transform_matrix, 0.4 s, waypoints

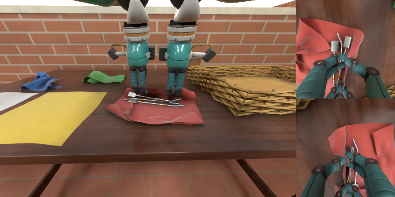R 486 -78 43, 21 -4 -98, -96 15 -22, 0, tips 0 -6 143, 12 6 144, -12 7 145. L 505 20 44, 22 -4 -97, 96 -16 22, 0, tips 0 6 143, 12 -6 145, -12 -7 145. Base. Head 0 29. Camera 192 0 178, 88 0 -48, 0 -100 0
right matrix: -0.158 -0.964 0.215 0.486 -0.987 0.153 -0.041 -0.078 0.006 -0.219 -0.976 0.043; gripper: 0.000; thumb: 0.000 -0.006 0.143; index: 0.012 0.006 0.144; middle: -0.012 0.007 0.145
left matrix: 0.164 0.962 0.219 0.505 0.986 -0.158 -0.045 0.020 -0.008 0.223 -0.975 0.044; gripper: 0.000; thumb: 0.000 0.006 0.143; index: 0.012 -0.006 0.145; middle: -0.012 -0.007 0.145
base: 0.000 0.000 0.000
head: 0.001 0.500

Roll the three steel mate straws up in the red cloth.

right matrix: -0.158 -0.919 0.360 0.468 -0.987 0.145 -0.063 -0.075 0.006 -0.366 -0.931 0.037; thumb: 0.000 0.001 0.139; index: 0.012 0.001 0.142; middle: -0.012 0.001 0.143
left matrix: 0.165 0.917 0.364 0.487 0.986 -0.151 -0.068 0.023 -0.008 0.370 -0.929 0.037; thumb: 0.000 -0.001 0.140; index: 0.012 -0.001 0.142; middle: -0.012 -0.002 0.142
